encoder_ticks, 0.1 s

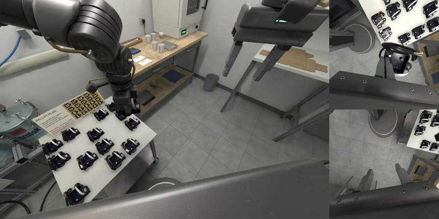R joints 162 35 -114 126 -73 59 -158, 329 -240 1308, 0 0 -100, 42 91 0, 62. L joints 126 9 -109 117 -68 27 104, 426 86 1112, 1 9 -100, 100 -3 1, 2. Torso joints 773. Base. Head -9 51. Camera 124 -14 1463, 62 -10 -78, -17 -99 0
3897,2447,755,3482,1215,2719,252,62,3480,2152,807,3375,1277,2356,3232,2,773,0,0,2048,1940,2631

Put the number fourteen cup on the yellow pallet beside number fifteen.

3896,2446,755,3481,1215,2719,252,62,3486,2147,821,3380,1280,2361,3235,0,773,0,0,2048,1939,2631
